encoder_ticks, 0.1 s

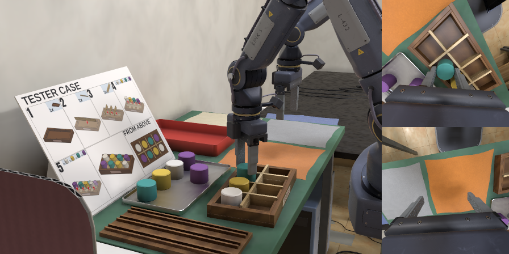R joints -10 24 1 111 -26 52 28, 412 -170 128, 0 0 -100, 0 100 0, 110. L joints -25 35 -16 114 -17 38 79, 407 136 64, -1 -1 -100, -80 60 0, 45. Torso joints 494. Base. Camera -7 1102 472, 48 -83 -28, -87 -50 -2
1933,2316,2058,3314,1755,2640,2368,110,1764,2442,1867,3344,1856,2480,2944,45,494,0,0,2048

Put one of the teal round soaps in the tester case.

1934,2316,2058,3314,1755,2640,2368,110,1770,2457,1868,3348,1852,2460,2947,39,495,0,0,2048
